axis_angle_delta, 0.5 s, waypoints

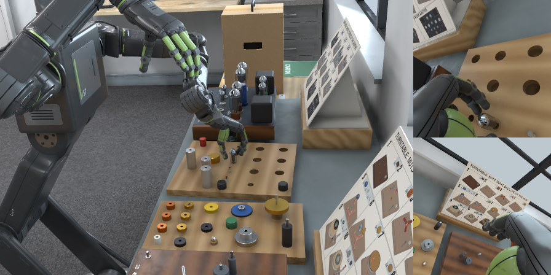R 422 -338 452, 0 0 -100, 97 -26 0, 96, tips 15 -12 123, 21 106 124, 4 106 125, -13 107 122, -28 104 102. L 490 69 54, 0 -1 -100, -81 -58 0, 34, tips 15 -22 125, 24 -71 125, 6 -72 125, -10 -41 66, -22 -39 59. Base. Camera 650 -1253 735, -16 89 -42, 99 14 -7

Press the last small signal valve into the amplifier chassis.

right position: 0.0 0.0 0.0; rotation: -0.98 -0.19 0.04 0.1
left position: -0.1 0.2 -0.1; rotation: -0.34 -0.94 -0.01 0.1; gripper: 3.4; thumb: -0.1 0.0 0.0; index: 0.0 0.0 0.0; middle: 0.0 -0.1 0.0; ring: 0.0 0.0 0.0; little: 0.1 0.0 0.0
base: 0.0 0.0 0.0
